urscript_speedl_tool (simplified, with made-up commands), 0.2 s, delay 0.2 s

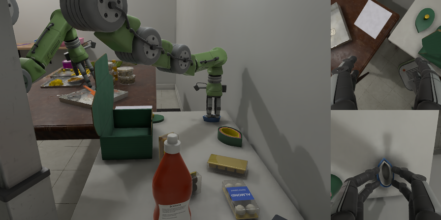R 214 436 1094, 0 100 0, 7 0 100, 25, tips 18 -20 146, 18 20 147, -18 21 147, -18 -22 147. L -350 265 1113, 15 94 30, 59 16 -79, 126, tips 18 74 147, 18 -74 147, -18 -74 147, -18 74 147. Base. Camera 473, 0 36 93, 100 1 0

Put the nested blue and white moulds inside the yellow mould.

right: speedl(in_tool([0.001, -0.005, -0.035, 0.00, 0.00, -0.04]), a=5)
right: rq_move(236)
right: set_thumb([0.000, 0.000, 0.000])
right: set_index([0.000, 0.000, 0.000])
right: set_middle([0.000, 0.000, 0.000])
right: set_ring([0.000, 0.000, 0.000])
left: speedl(in_tool([0.000, 0.000, 0.000, 0.00, 0.00, 0.00]), a=5)
left: rq_move(0)
left: set_thumb([0.000, 0.000, 0.000])
left: set_index([0.000, 0.000, 0.000])
left: set_middle([0.000, 0.000, 0.000])
left: set_ring([0.000, 0.000, 0.000])
set_base([0.000, 0.000, 0.00])
